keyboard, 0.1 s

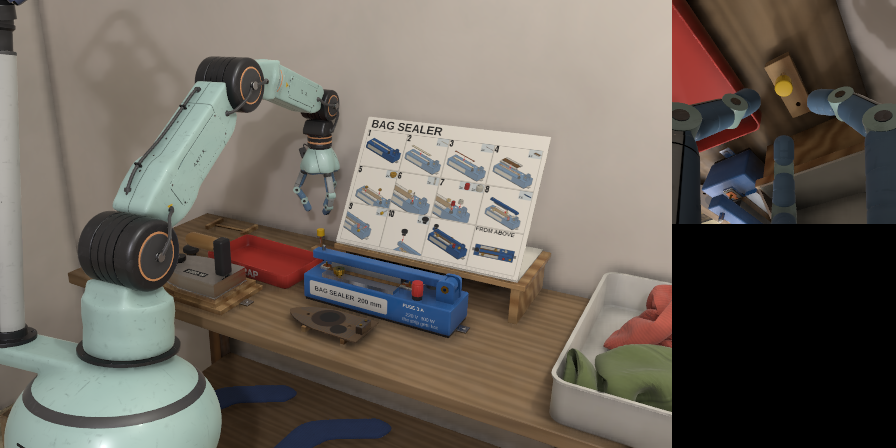R -42 536 1556, -1 100 0, 100 1 -2, 42, tips 0 -29 147, 25 15 146, -25 15 147. Base. Camera 665, 0 35 94, 100 1 0

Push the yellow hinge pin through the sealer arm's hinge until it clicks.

> f2 x3 thumb 0 2 -1 index -2 -2 -1 middle 4 -2 -1
